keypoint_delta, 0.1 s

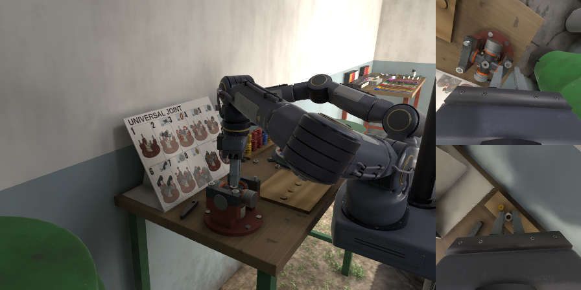R 2 492 1376, -51 85 -13, -25 0 97, 16. L 46 363 772, 0 100 0, -20 0 -98, 24. Base. Camera 1375, 0 34 94, 100 -1 0

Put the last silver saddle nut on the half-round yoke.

R507474500495500515503500483 L493501498514500501482500501 B500500500
